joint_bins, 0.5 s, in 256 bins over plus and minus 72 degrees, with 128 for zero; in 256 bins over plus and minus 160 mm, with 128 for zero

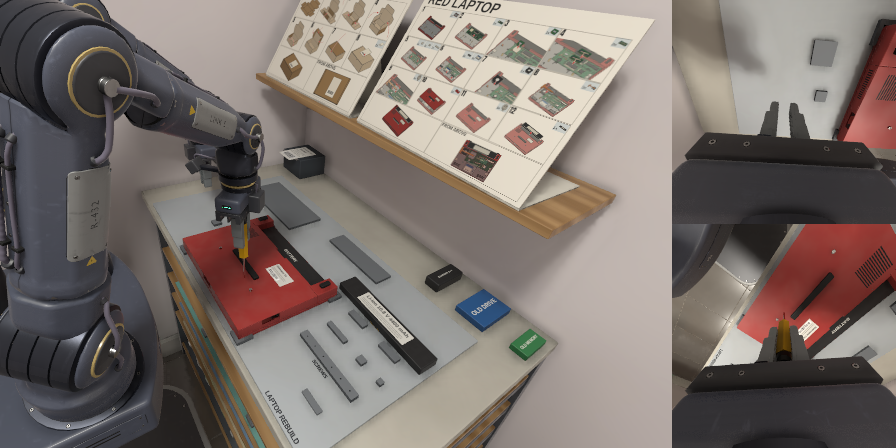R joints -48 22 -19 108 -12 61 -98, 365 -55 164, 0 0 -100, 71 70 0, 16. L joints -32 27 -57 105 5 52 -22, 420 322 104, 0 0 -100, 0 -100 0, 15. Torso joints 458. Base. Camera 134 -632 620, 53 64 -55, 81 -58 10

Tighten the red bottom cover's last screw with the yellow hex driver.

140 123 136 132 122 127 58 0 128 128 128 128 128 128 128 35 128 128 128 128
